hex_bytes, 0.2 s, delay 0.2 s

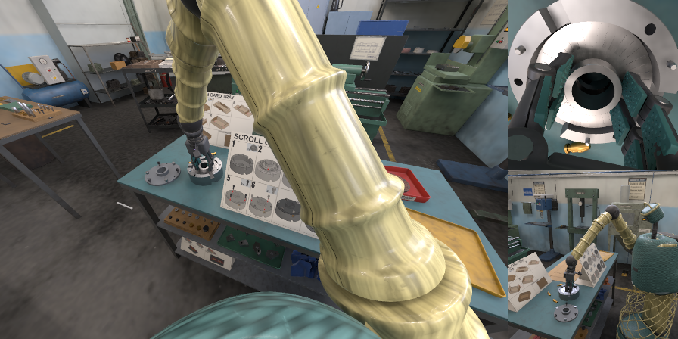R -232 491 619, 1 99 12, -100 0 8, 51. Base. Head -20 40. Camera 554, 0 64 76, 100 0 0

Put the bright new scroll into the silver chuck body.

8038057FD8048327FEA10800800800800800
